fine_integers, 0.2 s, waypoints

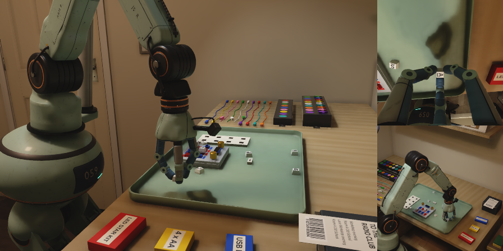R 397 -143 49, 1 0 -100, -59 -81 0, 16, tips 0 -16 146, 14 8 147, -15 8 146. Base. Camera 644 -768 352, -32 91 -27, 95 32 -4
39665,-14283,4860,-29883,9663,-89,1616,0,-1554,14642,1364,783,14673,-1477,838,14640,0,0,0

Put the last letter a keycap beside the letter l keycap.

39283,-12057,6360,-30627,7306,-55,119,0,-1077,14447,765,385,14373,-876,535,14339,-13,19,0
